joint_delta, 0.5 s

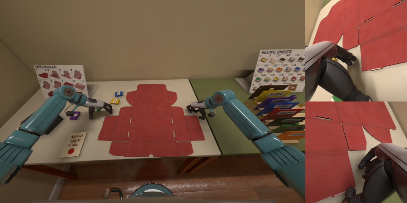R joints 37 35 -30 85 53 -72 -20, 520 -266 8, -13 -11 -98, 75 63 -17, 29, tips 16 17 107, 16 78 107, 6 44 74. L joints 40 40 -27 75 72 -76 -55, 518 315 25, -4 8 -100, -47 88 9, 96, tips 15 10 123, 21 -104 125, 4 -104 125. Torso joints 331. Base. Head 0 48. Camera 139 0 565, 67 0 -74, 0 -100 0

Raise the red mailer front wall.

R494494496485493517492501t500500500i500500500m500500500 L496491496484494513488500t500500500i500501500m500500500 B500500500 E499500
